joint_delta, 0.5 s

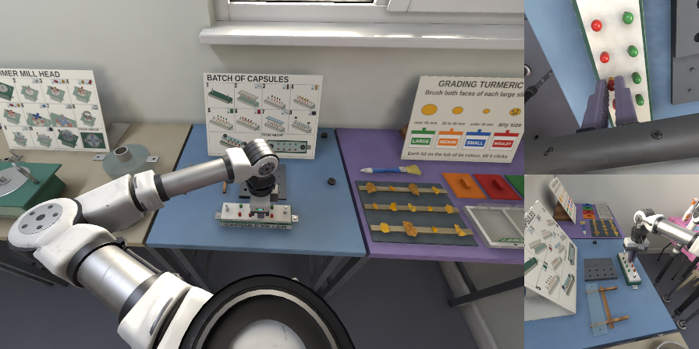R joints -72 88 94 135 94 89 26, 579 22 59, 0 0 -100, 100 1 0, 9. Torso joints 626. Base. Camera 248 4 614, 65 3 -76, 5 -100 0

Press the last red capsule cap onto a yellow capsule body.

R500495513498513494500498
